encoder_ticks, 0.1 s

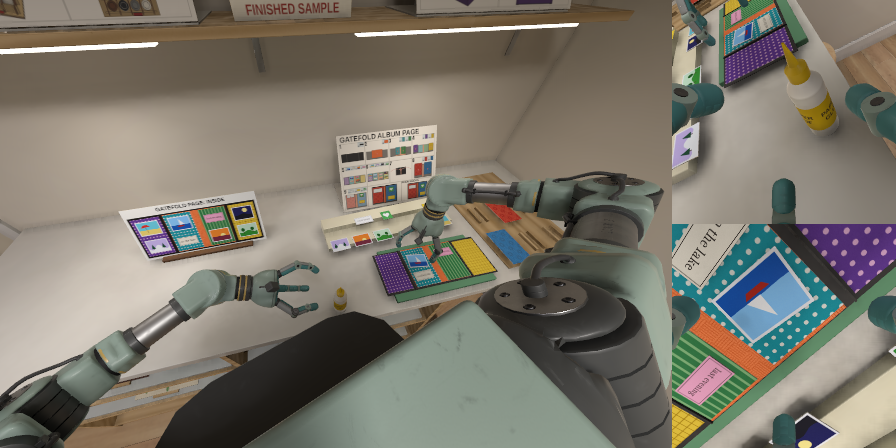R joints 42 80 -67 103 100 -81 49, 350 -498 68, -2 0 -100, 100 -4 -2, 114, tips 0 -65 146, 56 32 146, -56 32 147. L joints 48 26 -79 96 126 -49 35, 360 -106 119, -28 -88 -38, -96 28 6, 86, tips 0 51 146, 44 -25 147, -45 -26 147. Torso joints 492. Base. Head -29 49. Camera 94 -40 685, 58 -31 -75, -48 -88 0
2521,2963,1285,3220,3188,1125,2605,114,0,-65,146,56,32,146,-56,32,147,2593,2344,1149,3141,3485,1491,2450,86,0,51,146,44,-25,147,-45,-26,147,492,0,0,2048,1723,2602

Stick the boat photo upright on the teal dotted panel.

2566,2961,1234,3206,3198,1137,2709,114,0,-65,146,57,33,146,-56,33,147,2592,2344,1149,3141,3485,1490,2449,86,0,51,146,44,-25,147,-45,-26,146,492,0,0,2048,1723,2602
